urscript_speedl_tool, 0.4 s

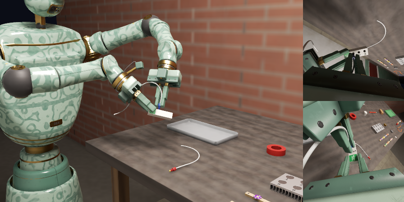R -5 289 1042, 72 65 -24, 17 -50 -85, 24. L 25 274 1061, -20 80 -56, 94 0 -33, 9. Camera 436, 0 24 97, 100 1 0

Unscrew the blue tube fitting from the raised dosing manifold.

speedl(in_tool([0.000, 0.000, 0.000, 0.00, 0.00, 0.00]), a=5) # right
rq_move(255) # right
speedl(in_tool([0.002, -0.001, -0.002, 0.00, 0.01, -1.08]), a=5) # left
rq_move(255) # left
